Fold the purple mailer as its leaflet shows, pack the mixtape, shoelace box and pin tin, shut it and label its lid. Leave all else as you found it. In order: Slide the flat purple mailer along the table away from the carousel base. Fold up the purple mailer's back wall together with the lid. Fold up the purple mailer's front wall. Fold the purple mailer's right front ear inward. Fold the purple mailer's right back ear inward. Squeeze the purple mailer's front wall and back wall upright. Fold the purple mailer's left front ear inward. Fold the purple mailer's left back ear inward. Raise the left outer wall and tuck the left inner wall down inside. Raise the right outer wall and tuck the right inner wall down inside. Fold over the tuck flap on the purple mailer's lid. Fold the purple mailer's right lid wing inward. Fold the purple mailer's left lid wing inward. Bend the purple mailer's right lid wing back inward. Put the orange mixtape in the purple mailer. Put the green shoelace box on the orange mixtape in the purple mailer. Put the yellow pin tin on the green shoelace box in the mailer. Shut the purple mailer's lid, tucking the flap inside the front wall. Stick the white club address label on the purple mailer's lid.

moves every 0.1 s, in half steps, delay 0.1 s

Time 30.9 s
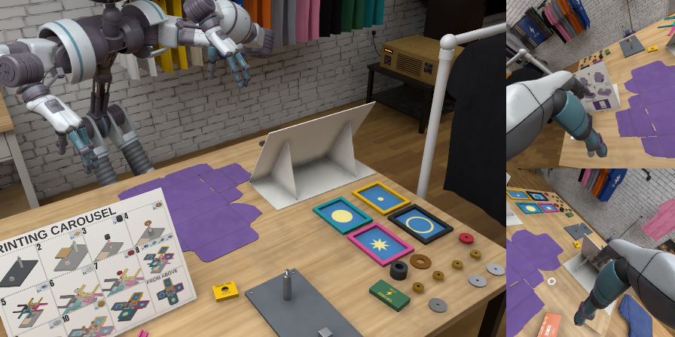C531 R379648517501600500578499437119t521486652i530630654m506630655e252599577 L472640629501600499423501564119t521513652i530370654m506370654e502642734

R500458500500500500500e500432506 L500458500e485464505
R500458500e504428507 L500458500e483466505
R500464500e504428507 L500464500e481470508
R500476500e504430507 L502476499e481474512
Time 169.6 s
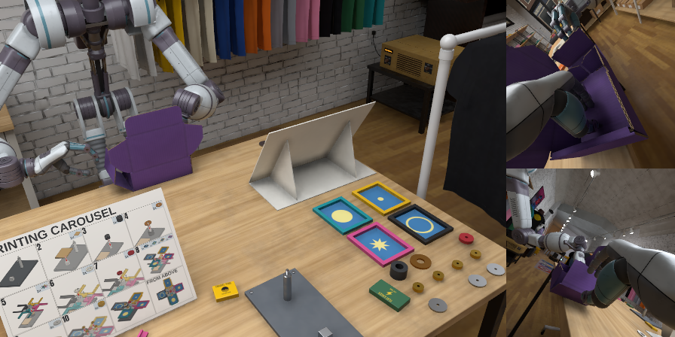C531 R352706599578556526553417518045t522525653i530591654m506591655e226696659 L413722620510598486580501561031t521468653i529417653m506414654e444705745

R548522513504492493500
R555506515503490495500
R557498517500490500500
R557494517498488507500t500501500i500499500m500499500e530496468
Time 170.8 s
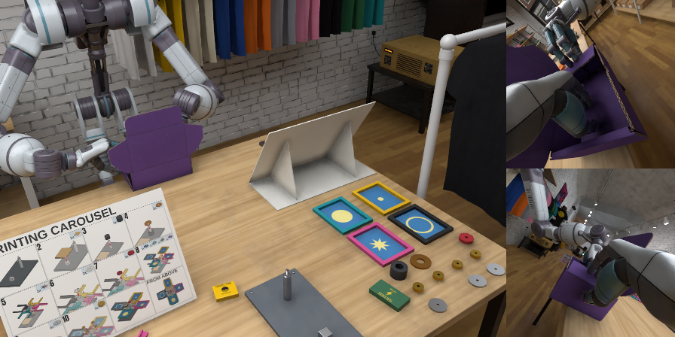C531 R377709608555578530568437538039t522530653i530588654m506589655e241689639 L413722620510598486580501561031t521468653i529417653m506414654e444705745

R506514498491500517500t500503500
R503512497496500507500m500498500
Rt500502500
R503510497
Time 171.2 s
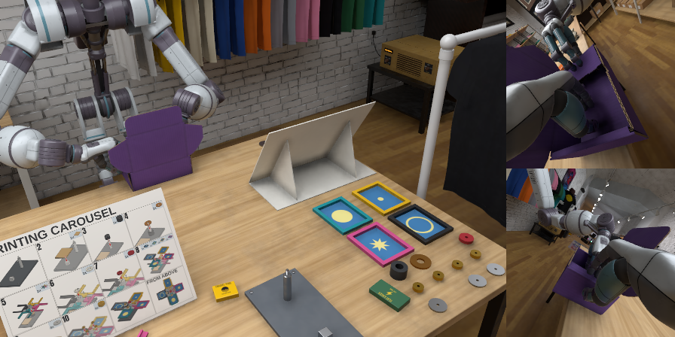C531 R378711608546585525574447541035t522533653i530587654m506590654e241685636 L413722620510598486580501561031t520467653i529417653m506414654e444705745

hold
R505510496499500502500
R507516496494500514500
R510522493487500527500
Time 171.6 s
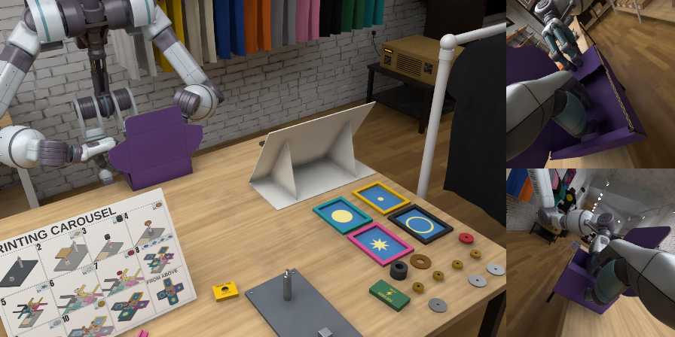C531 R378711608545586524575449542035t522534653i530587654m506589654e241684635 L413722620510598486580501561031t520468653i529417653m506414654e444706745

R512524490484500532500
R514524490482500532500
R513518488478502523500t500502500i500496500m500497500
R509512489477502513500t500503500
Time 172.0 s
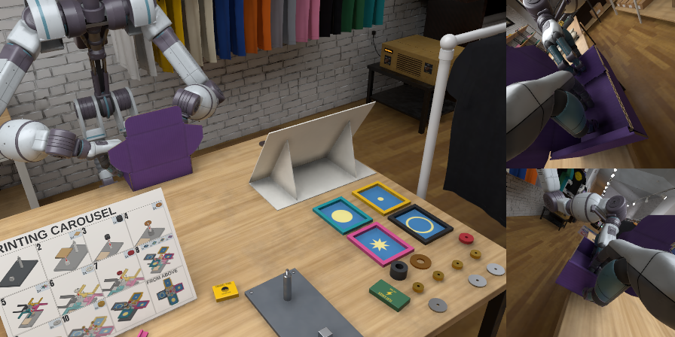C531 R379715606526596513584471547034t522534653i530588654m506588654e245678629 L413722620510598486580501561031t521467653i529417653m506414654e444706745

Rt500504499i500495499m500496499
Rt500505499i500494499m500496499
R503504495t499495501i500498500m500498500 L503504495500500500500
Ri499498500
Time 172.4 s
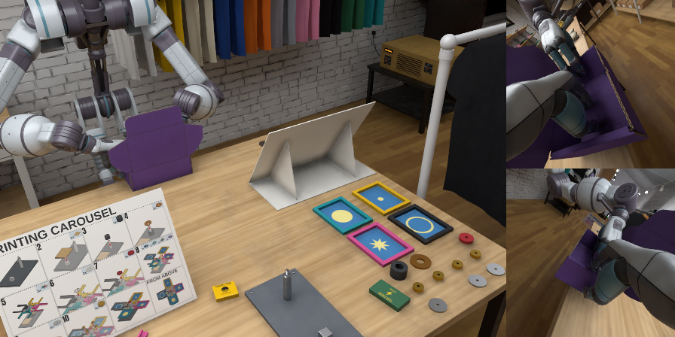C531 R379716605522597505585478548026t522539652i530585654m506585654e245677628 L413722620510598486580501561031t521467653i529417654m506414654e444706745

Rm500499501
hold
Li500499500
Ri500498500
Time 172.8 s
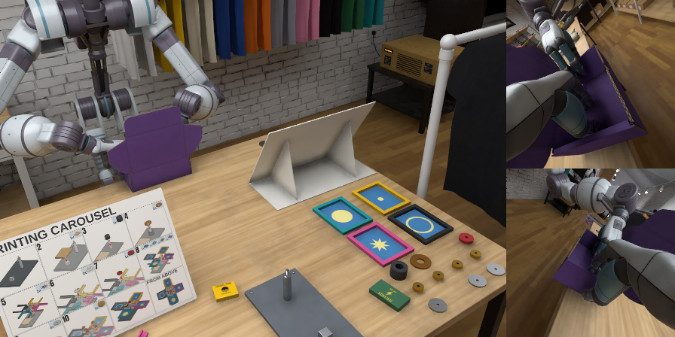C531 R380716605522597505585478548033t521532653i529585655m506585655e245677628 L413722619509598485580502561034t522469653i530415655m506414654e444706744

Lt500501500i500499500
hold
R500506500494500502500m500499499 L500516506502498499500
R503508497487502500500 L501530512502496499500
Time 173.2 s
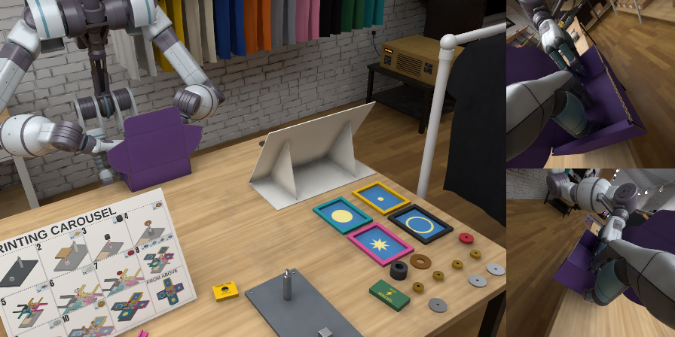C531 R380716605522597503585479549032t521532653i529584655m506584655e245677628 L413722619510598485579501561035t521469653i529414654m506414654e444706745

R505510496481502499500 L502536514t500501500
R507512496480502502500
R510512493476504503500i501498500 Lt502502500
R513514488470504503500t500501500 Lt503503500
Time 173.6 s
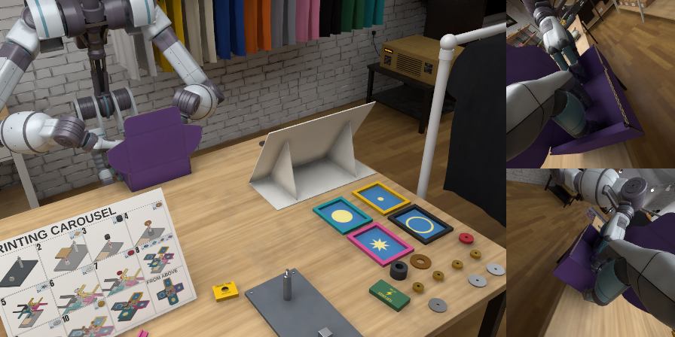C531 R380717604522597490586486549032t521532653i530584655m506584654e243677628 L413722620510598485578502562034t519469653i528413654m506414654e443706746

R513512488465504502500t500504500i500499500m500496500 Lt504503500
R512510490465504502500t500505500 Li503501501
R508508491470504498500t500505500m500496500 Lt505503500
R503508491477502494500t500501499i500496499m499500500 Li503500502
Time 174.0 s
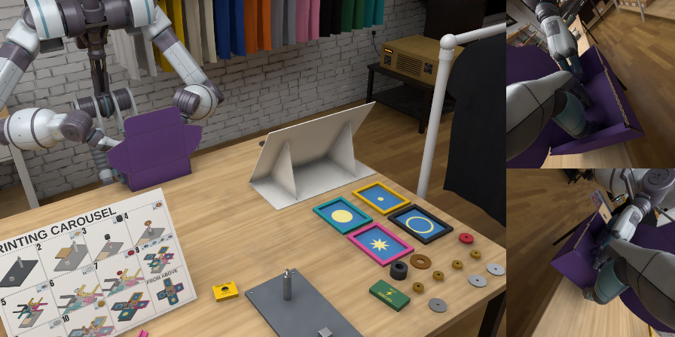C531 R383720600520591464588499548027t521536653i530584655m506581654e242677629 L413722620510598485578502562035t519469653i528414654m506414654e443706746

R500506492481500491500t501511497i500490498m500497499 Lt506503500i504500502
R498506492483500491500t502520494i500484496m500494498 Lt505504500
R498504492483500491500t502523492i499482494m501492497
R498506492485500492500t502521493 Li504499501
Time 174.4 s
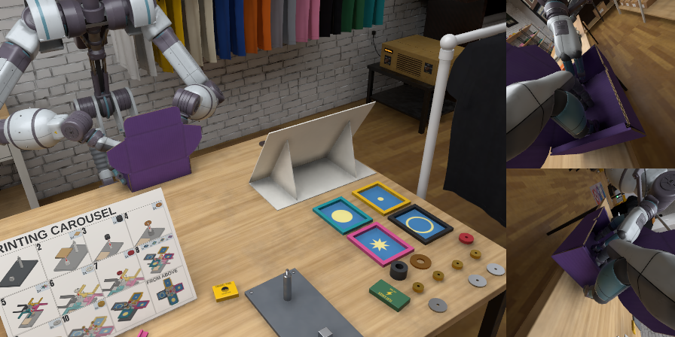C531 R382720599526584453588500548020t522541652i530582655m506580654e238678632 L413722620509598485578502563033t523468653i529415655m506414654e443706746

R498506492485500492500t502521493i499480494m500492497 Lt502505501
R500506492486500494500 Lt501506501
R500508492484500494500 Li504498501
R502508491483502492500 Lt500506501
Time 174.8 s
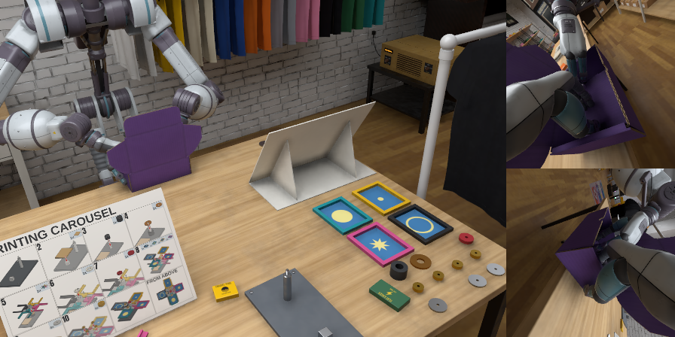C531 R382720599531577445587499549019t522541652i530582654m505579654e234680635 L413722620509598485578502563035t523470653i530415655m506414654e443706746

R501508489488502493500
R501508489491502497500
hold
Lt500506500
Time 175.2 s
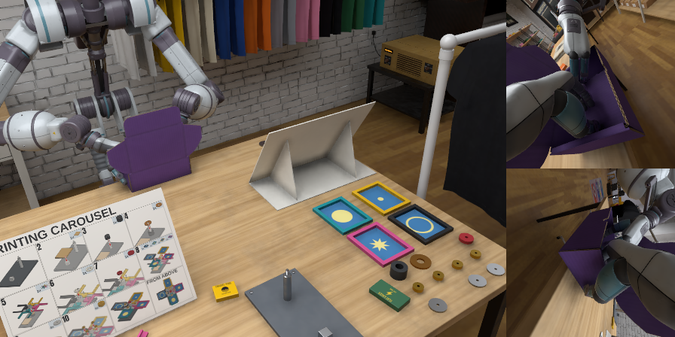C531 R382720599534573440587499549019t522541652i530582654m505578654e232681638 L413722620509598485578502563035t522470653i531414655m506414654e443706746

hold
Li502498501
Lt499505500i502497501
hold
Rt501519494i499483496m501494498
R500506487498500501500t500509497i500492498m500497499 L507536508
R500508485t500499500i500500499m499500500 Li502496501
R499508484499500502500i500500499m500501500 Lt499505500
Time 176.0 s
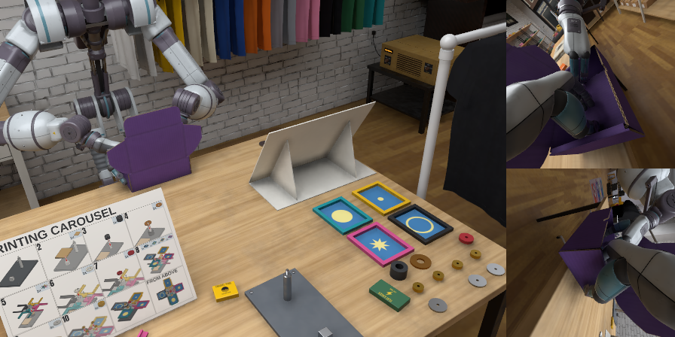C531 R382720599535573440587499549019t522541652i530582655m506578654e232681638 L413722620509598485578502563035t522470653i530415654m506414654e443706746

R499508484499500502500t499497501i499500500
R500506485498500501500t500507499i499492499m501496499 L507536508502502499500
R500506487498500501500t501517495i499485497m501492498
R499506488498500501500t502523492i500480495m501489497
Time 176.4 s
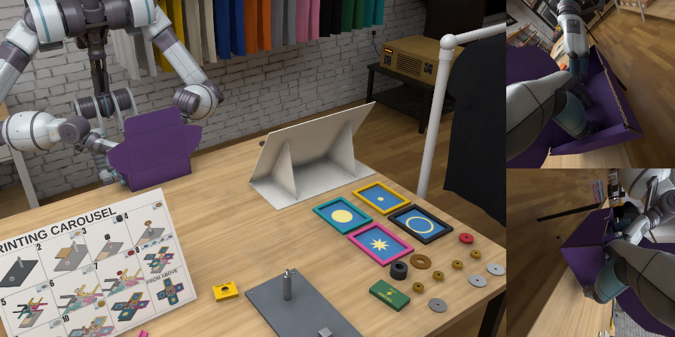C531 R382720598535572440587499550021t522542652i530586655m506581654e232680637 L413722620510598485578502563035t522470653i530414654m506414654e443706746

R499506488498500501500 Li502496502
R499506488496502501500
R499506488496502499500
Lt499506501
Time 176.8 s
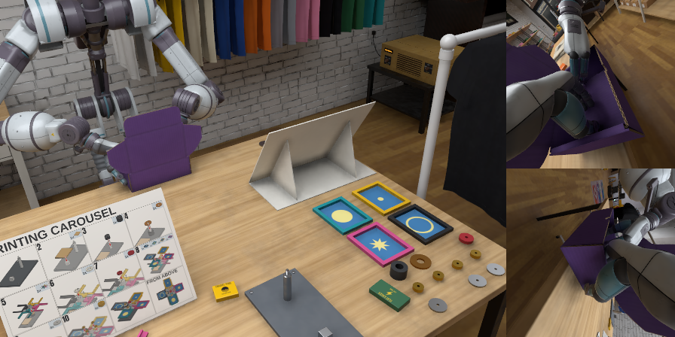C531 R382720598536570439586500551018t522544652i530585655m506580654e231680637 L412722620509598485578502563035t521470653i530415654m506414654e443706746

R497504488498502501500m500490496 Li502495502
R499504488498502501500
R499504490498502501500 Lt501505500
Li502495501
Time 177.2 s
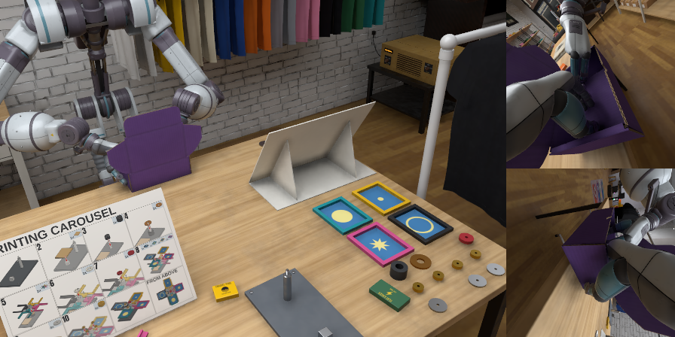C531 R382720598537569438586499551011t523547651i530579654m506577653e230680638 L413722620509598485578502563036t520471654i530414655m506414654e443706746

Rt501517494m500492497
Lt501504500i502494501
Rm500492498
Ri499491497 Lt502503500
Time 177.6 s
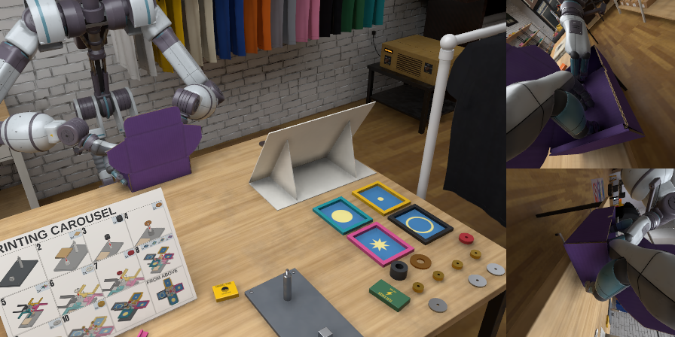C531 R381720597537568437586500550004t523550650i530575653m506575653e230681638 L413722620510598485578502563037t520472653i530414654m506414654e443706746

Rt501515494i499490497 Li502494502
Rt501516494m500492497 Lt502503500
R505504496498500499500
R505508496493500496500 Lt502502500i502493502
R503512497490502495500 Lt503502500
R505516496492502494500t501517494i500490497m500491497
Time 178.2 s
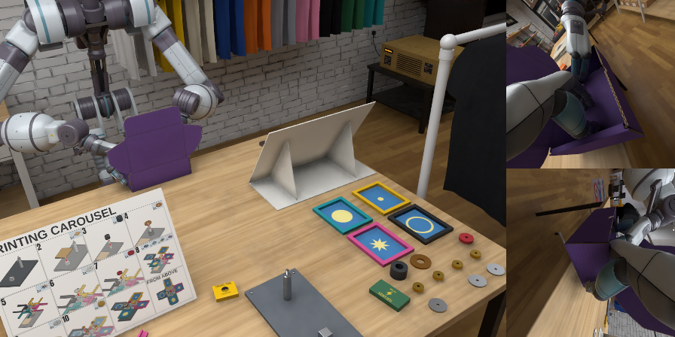C531 R381721597538566435586500551004t522550650i530574653m506575653e230681639 L413722620510598485578502563037t520471653i530415654m506414654e443706746

R505520496492500494500
R505524496490500495500
R503528495486500494500t503518493i500489496m501492497 Lt502503500i502493502
R503532495483500492500
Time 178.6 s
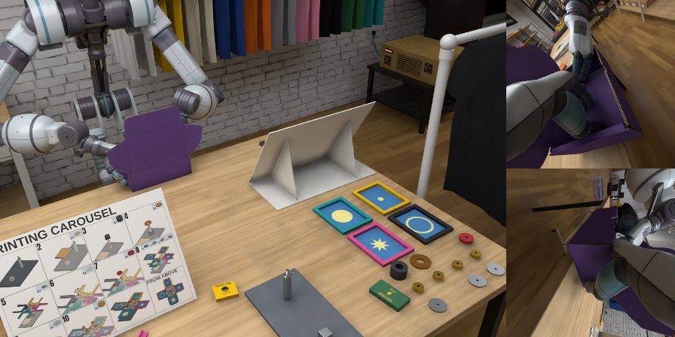C531 R381721597539562432587500550004t521550651i530574653m506574654e229683642 L413722620510598485578502563036t521470653i530414654m506414654e443706746

R503532495483500492500
R505534494485498492500
hold
hold
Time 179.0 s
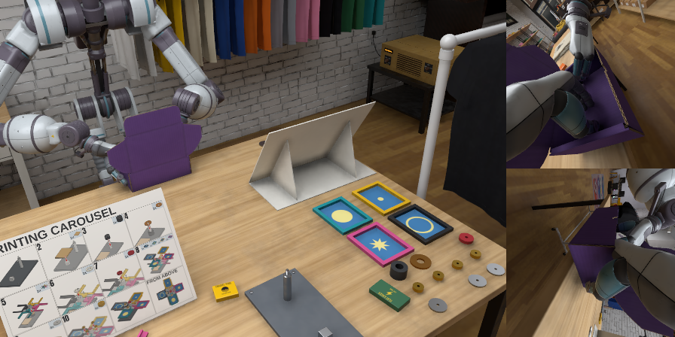C531 R381721598539562432587500549004t521549651i530573653m506574654e229684642 L413722621510598485578502563035t522470653i529414654m506414654e443706746

R503520495496498499500 Li503492502
R501506498507498504500t503514495i499492497m500494497 Lt501504500
R502500499509498503500t502504499i500497499m500498499
R502496501507498504500t501499500i501500500m501500500
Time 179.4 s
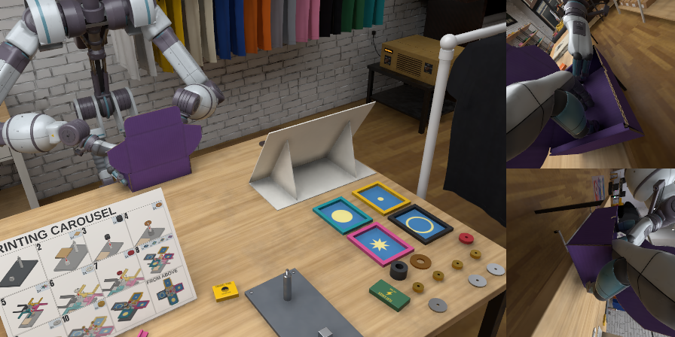C531 R381721598537567435587500549004t520550651i530574653m506574654e230682640 L413722621509598485578502563035t522470653i530414654m506414654e443706746

R502496501506498505500i501500500m500501500
R502498499505500503500t500499500i500501500 Lt500504500
R501498498505500503500m500501500 Li502491502
R501498498505500503500t500498500i500503500m500503500
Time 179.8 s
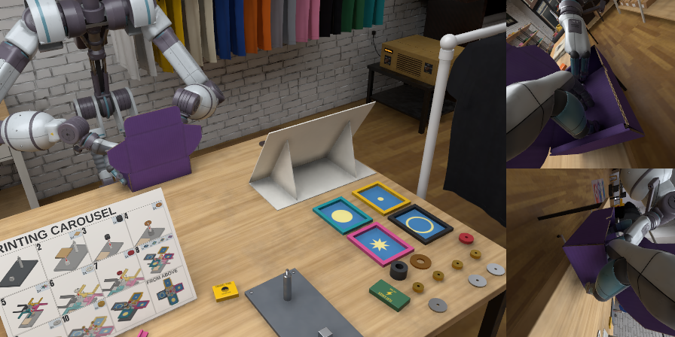C531 R381720598535571439587500550009t521547651i531576653m506576654e231679637 L413722621509598485578502563035t522470653i530415654m506414654e443706746

R500494500510500505500t500496500i500504500m500504500
R499488504515500508500t500497500 Lt499505500
R498474509518500511500t500493501i500503501m500502500
R497462511520500513500t501493501m500501500 Li502490502
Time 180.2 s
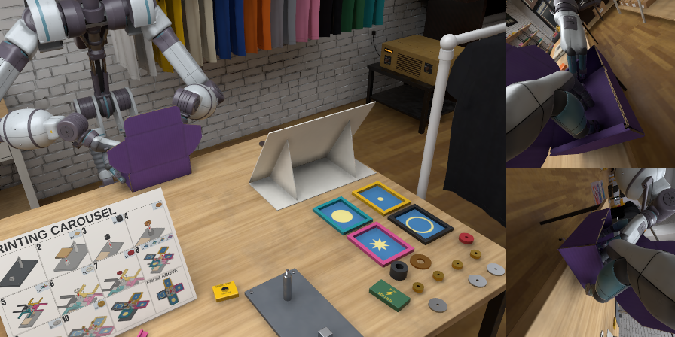C531 R380717599532577445587500550016t520544651i531580653m506580654e232676633 L413722621509598485578502563035t522470653i530415654m506414654e443706746

R495448512525500515500t501493502i499501501
R495442512530500516500t501494501i499502500m500502500
R496442507531500514500t500493501i499505500m500505500 Li501490502
R492450502531498507500t500491500i500508500m500508500 L506532507t499507500i501487502m500498500
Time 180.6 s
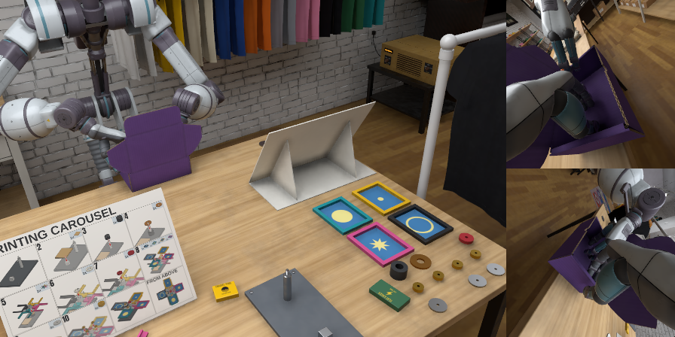C531 R378708603524587458587500550025t521536653i530581654m506581654e235671628 L413722621510598485578502563035t522470653i530415654m506414654e443706746

R486462494532496495500t500489500i500510500m500510500 L504514505t499511500i501483502m500494500
R482474489532496482500t500488500i500511500m500511500 L501496502501502498500t500516500i502478501m500491500
R479480485531496478500t500489500i500511500m500511500 L493484496492504494500t500519500i502475500m500490500
R477482484529496477500i500506500 L488480493482504489500t500516499i501484498m500489500
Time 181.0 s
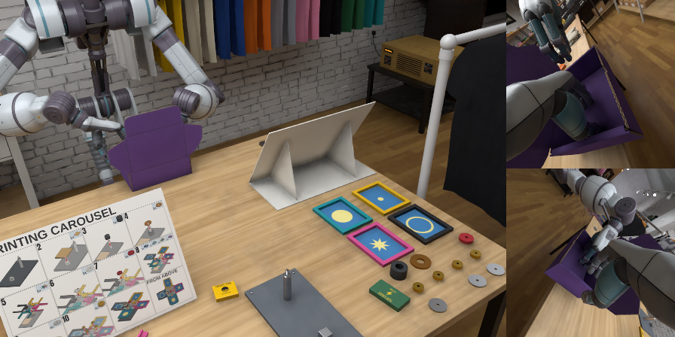C531 R375698603530594482584483551052t521523653i530595654m506594654e232667628 L413721621511598486578501562059t521481653i531397656m506407655e444706746

R475484486530496474500i500503500 L484488494475504485500t500508500i499497499m500489500
R475488486531496476500 L483500492472506481500t500504500i498501500m500489500
R477490486531494476500 L483504491471506479500t500503501i498501500m500491500
R479490485531494476500 L485504490470506482500t500502500
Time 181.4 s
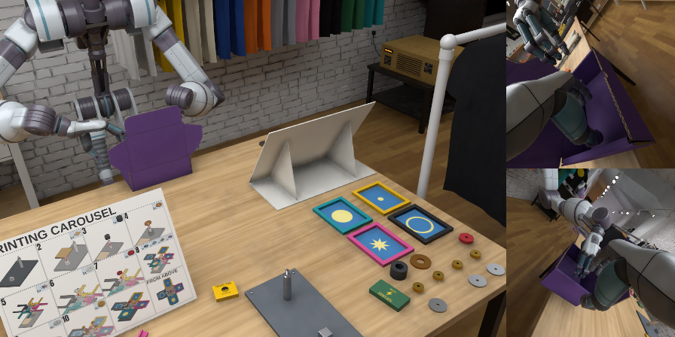C531 R370693601546589503577458547062t521517653i530599654m506599654e228671633 L410718618522592467581502559081t521493653i530390655m506393655e443708751

R477494486531496478500 L485506492470506482500
R478492488529496479500 L488508493474504483500e479520535
R478490490529496477500 L491506497484502488500
R480490487531496476500e511532517 L493508498493502496500
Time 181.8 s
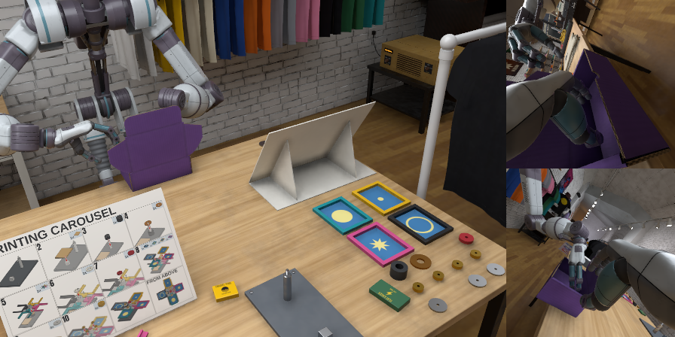C531 R366689599560576523567436539062t521517653i530599654m506600654e229678637 L407717615531580449583503556085t521495653i529389655m506389655e439711757

R489492484532500480500 L498510499
R499490482531504487500 L500512500
R509486481533510490500 L500508500
R515480479533514492500 L501508502
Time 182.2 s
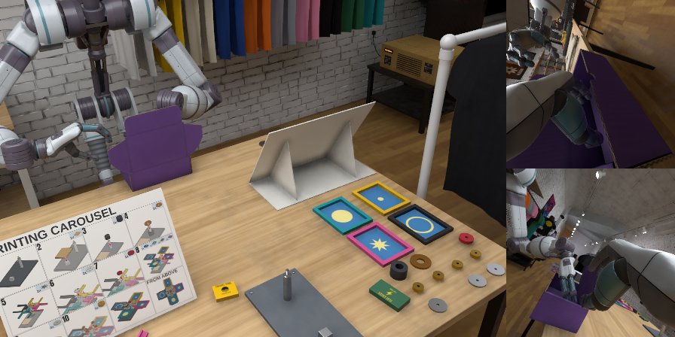C531 R365685596570561538557421521062t521517653i530599654m506600654e232683640 L407718615531579447583504555085t521495653i529389655m506389655e439712758

R517480480534514494500 L499510502
R517482478534516494500e516528518 L498510501
R517482478536516494500e522540527 L500510500
R517482480536516494500e528548531 L500512500
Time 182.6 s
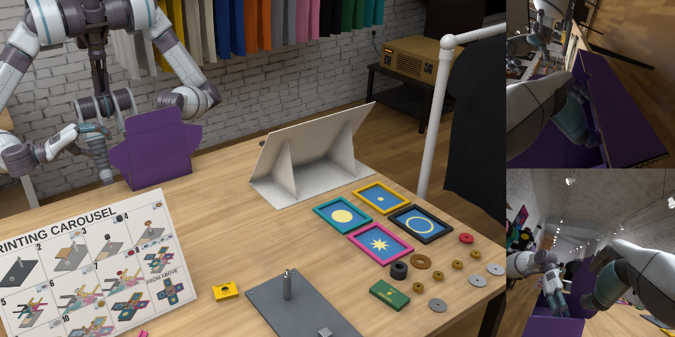C531 R368679591577547544554416494062t521517653i530599654m506600654e235689643 L407720615531579447583504555085t521495653i529389654m506389655e439712759

R519480480533516492500e528546531 L500518500
R519480480533516492500e522536527 L500522500
R517478478533516492500e526538530 L501524502
R517482480534516494500e524536531 L501530502
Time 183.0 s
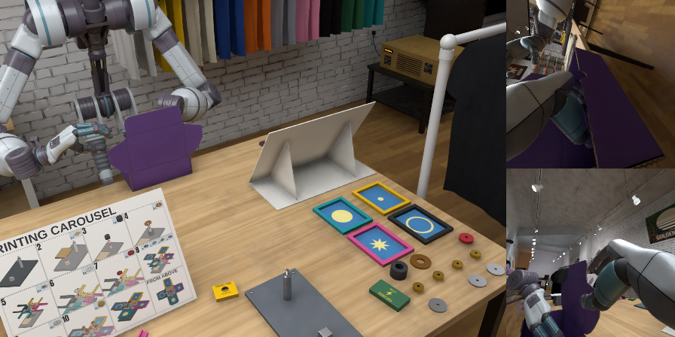C531 R372674587583533545549418471062t521517653i530599654m506600654e240695647 L407722615531579447584504555085t521495653i529389654m506389655e438712759

R519482480534516494500 L500530500i503501501
R517482478531514493500 Lt504500501i503501501
R512492484520510496500 Lt505500501
L503528497t506500501i504500500
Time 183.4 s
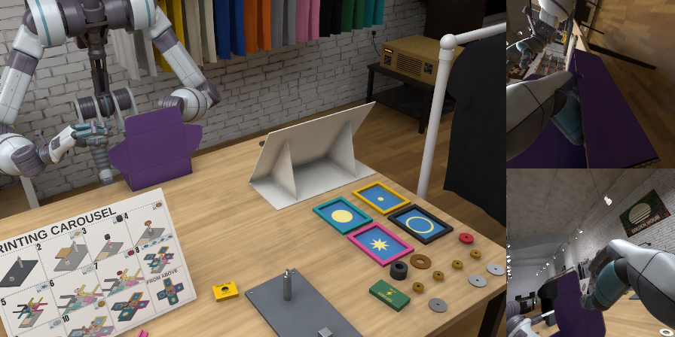C531 R376668583589517542540427445062t521517653i530599654m506600654e243701653 L406723615531578446583505555085t517495653i526389655m506389655e438713761

Lt507500501
Lt508499501i505500500
Lt509499501
Lt510499501i506500501
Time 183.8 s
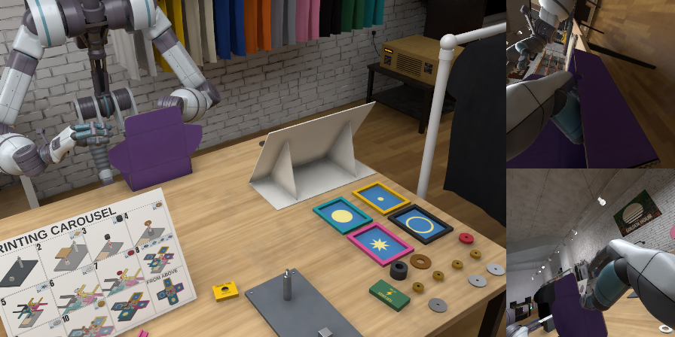C531 R376668583590517541540428444062t521517653i530599654m506600654e243701653 L406723615532578446583505556085t517495653i526389654m506389655e437713761

R505498494 Lt511499501
Li507501501
Lt511499500i507501501
Lt512499500i508501501
Li508501501
